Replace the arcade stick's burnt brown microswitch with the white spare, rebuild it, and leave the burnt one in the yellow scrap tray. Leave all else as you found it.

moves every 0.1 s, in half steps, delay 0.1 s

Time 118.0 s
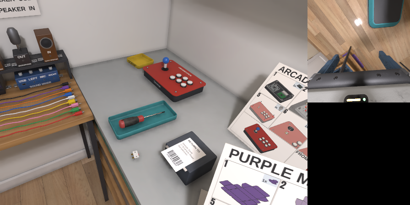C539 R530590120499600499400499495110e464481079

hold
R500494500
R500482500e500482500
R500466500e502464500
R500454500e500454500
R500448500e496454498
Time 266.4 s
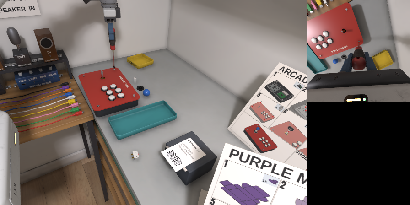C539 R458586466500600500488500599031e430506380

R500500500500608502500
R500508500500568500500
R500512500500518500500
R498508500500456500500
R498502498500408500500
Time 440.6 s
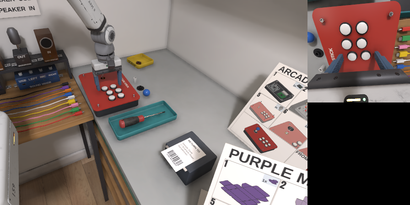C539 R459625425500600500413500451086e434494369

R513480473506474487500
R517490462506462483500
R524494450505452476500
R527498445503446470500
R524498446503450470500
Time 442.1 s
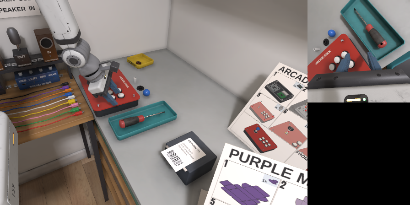C539 R472618395542588522499525403047e433478354

R526498437483448454500
R523500444483456458500
R517506460485470470500
R511514477492482481500
R505524489495492489500
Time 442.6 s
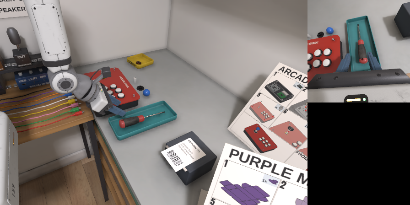C539 R478618380560573532544504410047e439482355

R503534494
R500526498
R500512498500500500500
hold
hold
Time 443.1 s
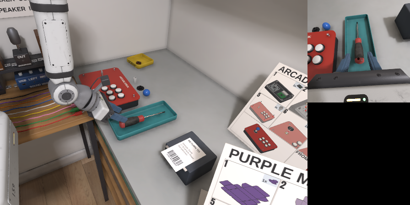C539 R479624379562571533547500412047e443489361

R511520507
R523538513
R525544513
R519538510
R513534508
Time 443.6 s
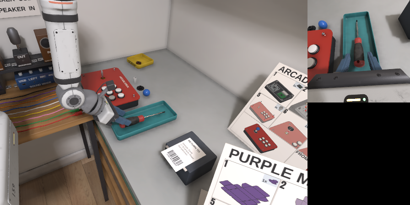C539 R482629380562571533547500412047e448495364

R511530505
R506518503
hold
hold
R498500500500500500460
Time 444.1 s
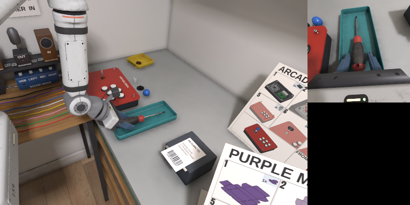C539 R485637382562571533547500412047e451502366

R500500500500500500460
R500500500500500500460
hold
R500500500500500500462
hold
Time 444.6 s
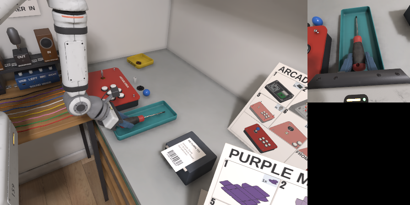C539 R485637382562571533547500412033e451502367

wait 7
R500470500
R500436500
R498404498
R496388500
R488382503498500504500
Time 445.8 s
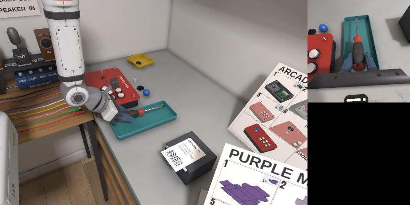C539 R485625382562571533547500412032e446490359

R471388505495500507500
R453406509492500513500
R440426513490500519500
R438440513489500521500
R444452512492500517500
